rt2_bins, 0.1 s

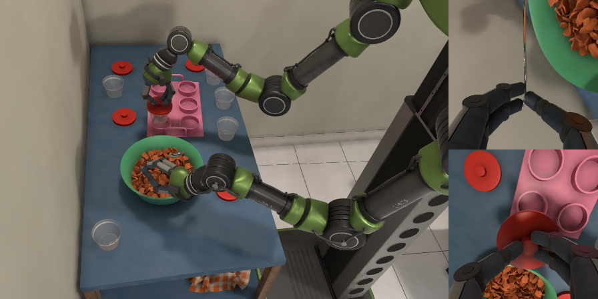R 623 -386 939, 2 0 -100, -96 -29 -2, 10, tips 0 -8 143, 12 18 146, -12 19 145. L 670 -83 958, 74 -63 -22, 10 43 -90, 0, tips 0 8 144, 12 -5 146, -12 -5 146. Base. Camera 674 610 1839, -20 -64 -75, -98 18 11

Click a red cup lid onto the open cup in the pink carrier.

0 111 123 125 129 128 131 255 128 128 128 128 128 128 128 128 128 128 128 128 128 128 128 255 128 128 128 128 128 128 128 128 128 128 128 128
